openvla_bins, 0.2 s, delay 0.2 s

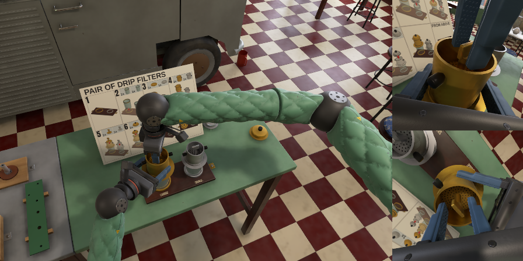R -124 76 901, -5 63 78, -12 77 -63, 33. L -129 110 941, 51 -45 73, 84 45 -31, 72. Base. Camera 945, 5 -63 -78

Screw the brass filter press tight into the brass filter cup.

128 128 128 128 128 128 10 128 128 128 128 128 128 133 128 128 128
